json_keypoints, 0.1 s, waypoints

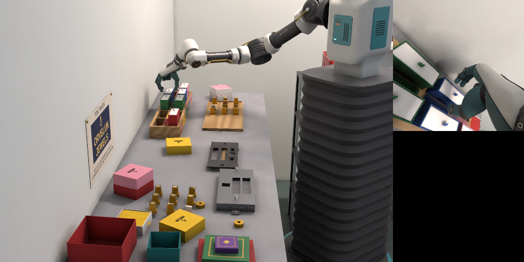R 414 -692 110, -20 -22 -95, 76 -65 -1, 48, tips 15 15 125, 23 79 126, 6 79 125, -10 41 63, -22 41 57. Base. Camera 1643 1292 738, -54 -77 -34, -82 57 0
{"arm": {"points": [437.8, -665.4, 224.7, 387.5, -670.1, 110.6, 439.5, -714.1, 109.8], "thumb": [14.9, 15.4, 124.6], "index": [23.4, 78.5, 125.5], "middle": [5.8, 78.6, 125.2], "ring": [-10.4, 41.2, 63.0], "little": [-22.3, 40.5, 56.7]}, "base": [0.0, 0.0, 0.000]}

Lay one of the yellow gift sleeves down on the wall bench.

{"arm": {"points": [439.9, -650.4, 250.8, 378.6, -632.4, 134.0, 465.4, -708.3, 133.7], "thumb": [15.9, -9.6, 123.6], "index": [23.4, 103.5, 124.5], "middle": [5.8, 106.6, 125.2], "ring": [-10.4, 41.3, 64.0], "little": [-21.0, 39.9, 58.1]}, "base": [-0.3, -0.3, 0.000]}
